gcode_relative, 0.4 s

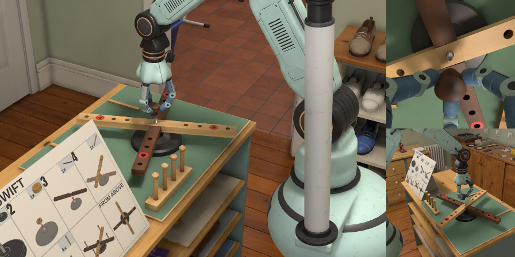R 471 -43 988, 1 1 -100, -87 50 -1, 27, tips 0 -22 146, 19 10 146, -18 11 145. Base. Camera -315 1208 1863, 39 -74 -54, -88 -48 2

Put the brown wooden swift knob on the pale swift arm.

G91 G1 X-1.0 Y-4.1 Z0.2 A0.2 B-0.1 C2.2 S12.7
